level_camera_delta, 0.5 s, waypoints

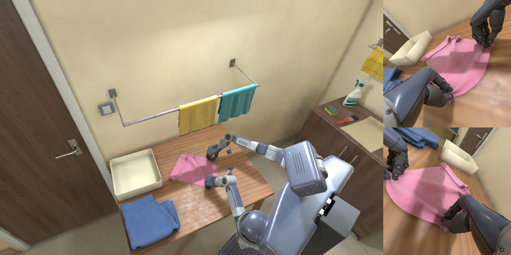R 148 1361 982, -3 99 -12, -99 -4 -10, 0, tips 13 40 124, 21 44 123, 4 54 125, -13 47 121, -27 49 110. L 132 1361 786, 3 99 12, 87 4 -49, 1, tips 15 -36 125, 22 -51 126, 4 -53 125, -12 -47 122, -28 -49 109. Base. Camera 2159, 0 72 70, 100 0 0

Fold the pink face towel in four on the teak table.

R503477499499501505500t507537479i497483491m501488494r500500500l500500500 L500477498502500505499t505460478i497524488m500510495r500500500l500500500 B500500500
